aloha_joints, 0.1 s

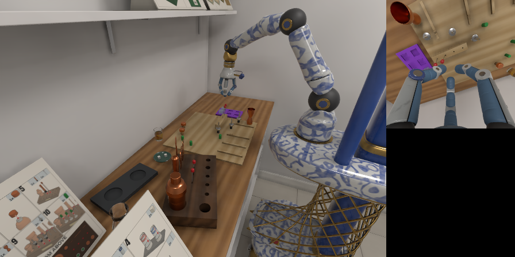R joints -4 27 -18 93 14 62 -68, 538 -63 206, 2 7 -100, 66 75 7, 21, tips 0 -18 147, 16 9 147, -16 9 146. Torso joints 531. Base. Camera 44 969 616, 50 -71 -49, -82 -57 -1
[-0.065, 0.464, -0.316, 1.621, 0.244, 1.088, -1.180, 0.15, 0.000, -0.018, 0.147, 0.016, 0.009, 0.147, -0.016, 0.009, 0.146, 0.531, 0.000, 0.000, 0.000]

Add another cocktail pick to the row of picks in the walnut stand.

[-0.033, 0.537, -0.320, 1.600, 0.270, 1.034, -1.168, 0.15, 0.000, -0.018, 0.147, 0.016, 0.009, 0.147, -0.016, 0.010, 0.146, 0.531, 0.000, 0.000, 0.000]
